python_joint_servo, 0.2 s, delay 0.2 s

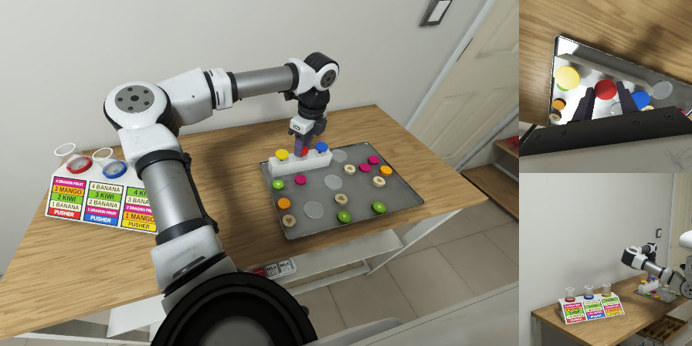R joints -20 108 88 102 72 88 65, 658 -267 90, 1 0 -100, 54 -84 0, 39. Torso joints 567. Base. Head -15 49. Camera 245 -20 505, 63 -17 -75, -26 -97 0
arm.servo_j([-0.352, 1.890, 1.529, 1.779, 1.257, 1.544, 1.138])
arm.gripper.move(0.039)
torso.move(0.567)
base.move(0.000, 0.000, 0.000)
head.move(-0.265, 0.853)

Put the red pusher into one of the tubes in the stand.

arm.servo_j([-0.353, 1.910, 1.503, 1.765, 1.232, 1.569, 1.145])
arm.gripper.move(0.035)
